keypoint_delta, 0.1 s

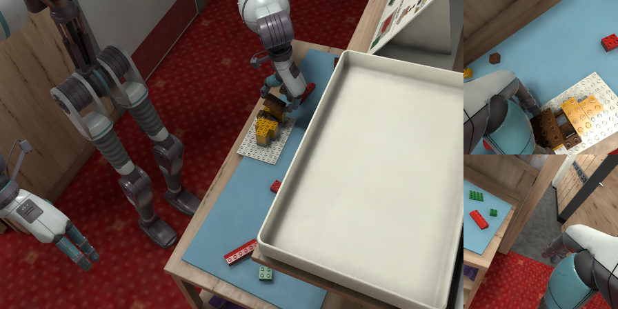R -464 847 413, 1 100 0, 79 -1 -61, 119, tips 21 -14 152, 30 130 154, 6 130 155. L 20 984 909, -40 89 20, -80 -45 39, 37, tips 22 -19 153, 22 -96 155, 9 -55 78. Base. Camera 1096, -10 80 59, 99 12 0

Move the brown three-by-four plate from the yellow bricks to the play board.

R500500500t500500500i500500500 L503499497517510494493495506t502472495i503527495m500501501 B500500500
